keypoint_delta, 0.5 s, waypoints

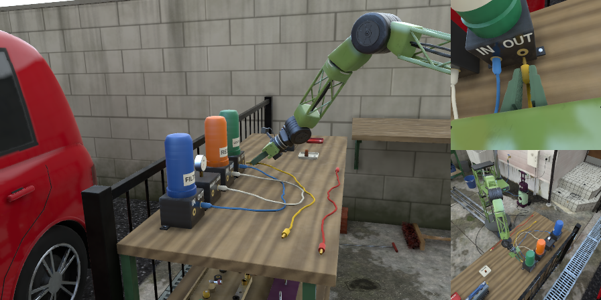R 98 449 1535, -74 62 24, 31 0 95, 14. Base. Camera 492, -1 24 97, 100 3 0

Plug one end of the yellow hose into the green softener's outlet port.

R488499504505500513496500487 B500500500
